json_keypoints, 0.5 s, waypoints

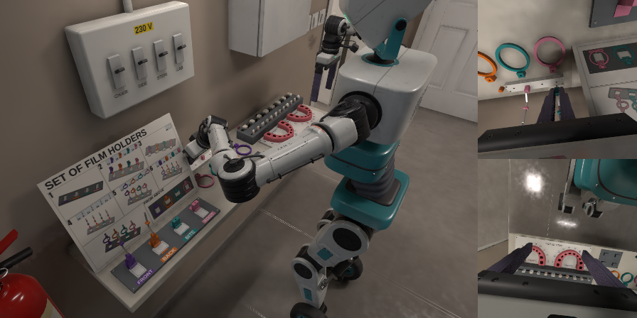R 290 -200 222, 0 0 -100, 0 100 0, 128. L 557 321 57, 55 -1 -84, 1 100 0, 11. Base. Camera -111 930 795, 45 -63 -63, -81 -59 2
{"right": {"points": [289.8, -200.0, 342.3, 289.8, -274.0, 222.2, 289.7, -126.0, 222.3]}, "left": {"points": [491.6, 321.6, 157.3, 557.4, 336.5, 56.8, 557.1, 305.6, 56.8]}, "base": [0.0, 0.0, 0.000]}

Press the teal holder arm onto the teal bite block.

{"right": {"points": [289.6, -200.3, 342.4, 289.6, -274.2, 222.4, 289.6, -126.3, 222.5]}, "left": {"points": [404.4, 333.9, 190.6, 470.1, 343.4, 90.2, 470.0, 323.4, 90.2]}, "base": [-0.2, 0.0, 0.000]}
